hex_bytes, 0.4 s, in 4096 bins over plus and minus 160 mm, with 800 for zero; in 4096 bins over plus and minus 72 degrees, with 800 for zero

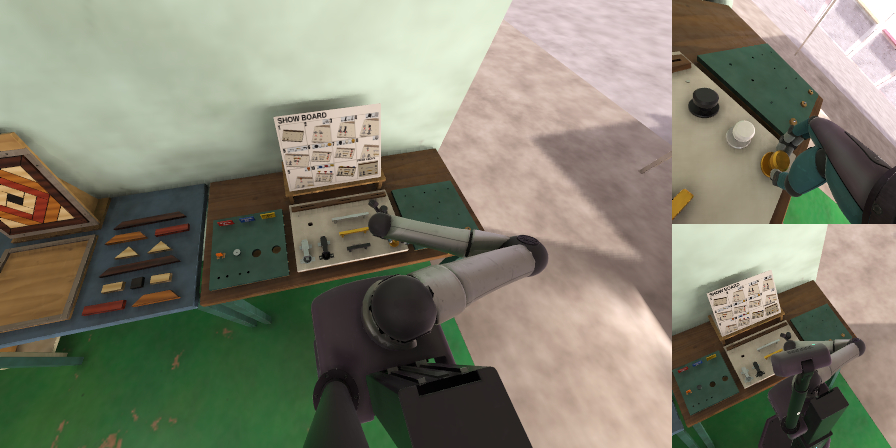R 237 820 405, 0 100 1, 94 0 35, 25, tips 15 24 124, 24 64 125, 7 65 125, -10 43 56, -22 42 51. Base. Head -12 60. Camera 1752, 0 87 50, 100 0 0

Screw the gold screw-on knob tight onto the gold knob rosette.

8008067FF8007E4D00E4B800800800800800800800800800800800800800800800800800800800800
